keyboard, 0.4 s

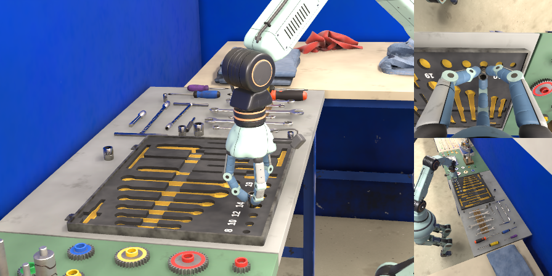R 62 567 1221, 1 100 1, -68 1 -73, 12, tips 0 -14 146, 13 7 146, -12 7 146. Base. Camera 1423, -2 34 94, 100 5 0

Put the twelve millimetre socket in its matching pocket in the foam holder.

> f2 s1 x12 middle -1 0 0
